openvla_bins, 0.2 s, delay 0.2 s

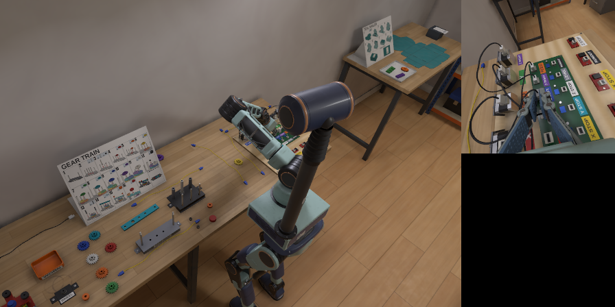R 249 -132 2037, 38 26 89, 67 59 -46, 8. Base. Camera 1384, 9 -70 -71

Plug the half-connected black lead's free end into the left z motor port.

128 131 131 128 128 128 0 128 128 128
